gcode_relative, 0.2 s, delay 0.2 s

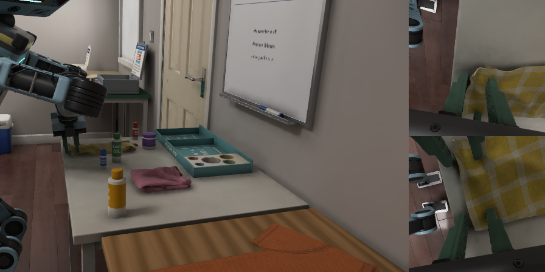R 322 -44 802, 7 23 -97, 99 5 9, 26. L 318 41 802, 11 -31 -95, 99 5 10, 25. Base. Camera 328 -1443 1248, 33 91 -26, 94 -32 7

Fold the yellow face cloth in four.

T1 G91 G1 X-5.9 Y-0.4 Z0.0 A-0.1 B0.5 C0.0 S26.0
T2 G91 G1 X-5.8 Y-0.4 Z0.2 A0.2 B1.0 C0.0 S25.5
